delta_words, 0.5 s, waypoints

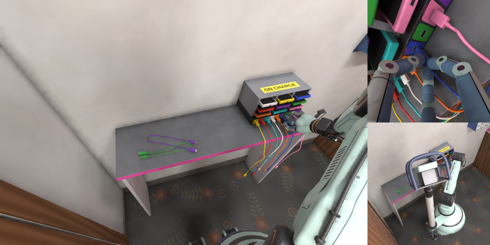R 533 650 550, -18 66 73, 19 75 -63, 3, tips 0 -16 148, 5 3 144, -6 3 144. Base. Head -15 50. Camera 1524, 0 77 64, 100 0 0

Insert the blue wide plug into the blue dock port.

R left 2 away 7 open 4t500501500i486494490m514493490
